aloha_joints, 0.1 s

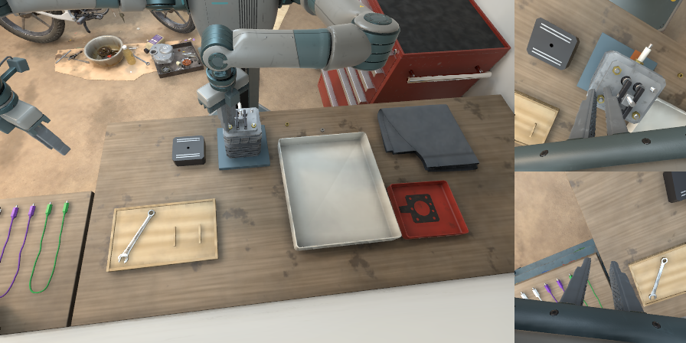R joints 126 66 -115 94 -76 97 -123, 559 -510 227, 0 0 -100, 52 85 0, 33. L joints 102 10 -87 103 -77 91 -51, 501 -61 184, 0 0 -100, -57 82 0, 14. Torso joints 670. Base. Camera 973 -44 813, -43 7 -90, 12 99 2
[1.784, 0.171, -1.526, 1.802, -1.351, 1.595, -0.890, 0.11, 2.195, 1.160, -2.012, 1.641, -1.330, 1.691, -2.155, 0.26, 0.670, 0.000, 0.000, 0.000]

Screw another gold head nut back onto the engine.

[1.776, 0.171, -1.519, 1.804, -1.356, 1.603, -0.987, 0.00, 2.195, 1.160, -2.012, 1.640, -1.331, 1.691, -2.155, 0.26, 0.670, 0.000, 0.000, 0.000]
